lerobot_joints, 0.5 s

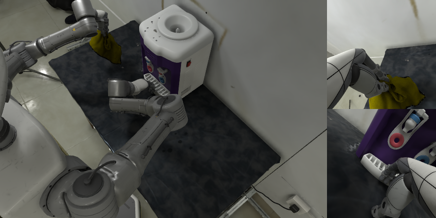R joints 74 8 -108 85 29 -80 128, 610 121 27, 14 -2 -99, 97 -18 15, 66, tips 12 10 134, 25 92 135, 7 92 136, -11 93 132. L joints 33 50 -23 110 28 -98 64, 662 399 239, 0 0 -100, -86 -50 0, 2, tips 17 -39 135, 26 -53 136, 8 -61 137, -12 -52 131. Torso joints 758. Base. Camera 100 -424 1088, 41 32 -85, 64 -77 1
{"right_j1.pos": 74.0, "right_j2.pos": 7.6, "right_j3.pos": -107.9, "right_j4.pos": 84.9, "right_j5.pos": 29.1, "right_j6.pos": -80.1, "right_j7.pos": 127.5, "right_grip.pos": 64, "right_thumb_x.pos": 11.9, "right_thumb_y.pos": 9.6, "right_thumb_z.pos": 134.0, "right_index_x.pos": 24.7, "right_index_y.pos": 92.2, "right_index_z.pos": 135.5, "right_middle_x.pos": 6.6, "right_middle_y.pos": 92.2, "right_middle_z.pos": 135.6, "right_ring_x.pos": -11.3, "right_ring_y.pos": 93.1, "right_ring_z.pos": 131.6, "left_j1.pos": 33.0, "left_j2.pos": 49.7, "left_j3.pos": -23.2, "left_j4.pos": 110.5, "left_j5.pos": 27.6, "left_j6.pos": -98.4, "left_j7.pos": 63.9, "left_grip.pos": 2, "left_thumb_x.pos": 16.5, "left_thumb_y.pos": -38.7, "left_thumb_z.pos": 134.9, "left_index_x.pos": 25.8, "left_index_y.pos": -53.4, "left_index_z.pos": 135.5, "left_middle_x.pos": 8.2, "left_middle_y.pos": -60.9, "left_middle_z.pos": 137.2, "left_ring_x.pos": -11.6, "left_ring_y.pos": -52.0, "left_ring_z.pos": 131.4, "t1.pos": 757.8, "forward.pos": 0.0, "left.pos": 0.0, "turn_left.pos": 0.0}

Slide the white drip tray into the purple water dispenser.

{"right_j1.pos": 73.9, "right_j2.pos": 7.7, "right_j3.pos": -107.7, "right_j4.pos": 83.8, "right_j5.pos": 29.4, "right_j6.pos": -79.0, "right_j7.pos": 126.7, "right_grip.pos": 65, "right_thumb_x.pos": 11.7, "right_thumb_y.pos": 9.7, "right_thumb_z.pos": 134.0, "right_index_x.pos": 24.7, "right_index_y.pos": 92.3, "right_index_z.pos": 135.5, "right_middle_x.pos": 6.2, "right_middle_y.pos": 95.2, "right_middle_z.pos": 135.2, "right_ring_x.pos": -11.2, "right_ring_y.pos": 93.3, "right_ring_z.pos": 131.6, "left_j1.pos": 33.1, "left_j2.pos": 49.6, "left_j3.pos": -23.2, "left_j4.pos": 110.4, "left_j5.pos": 27.5, "left_j6.pos": -98.5, "left_j7.pos": 63.9, "left_grip.pos": 0, "left_thumb_x.pos": 21.5, "left_thumb_y.pos": -76.3, "left_thumb_z.pos": 116.7, "left_index_x.pos": 19.0, "left_index_y.pos": -31.7, "left_index_z.pos": 124.6, "left_middle_x.pos": 5.6, "left_middle_y.pos": -46.2, "left_middle_z.pos": 129.8, "left_ring_x.pos": -11.5, "left_ring_y.pos": -51.1, "left_ring_z.pos": 131.0, "t1.pos": 757.7, "forward.pos": 0.1, "left.pos": -0.1, "turn_left.pos": 0.0}
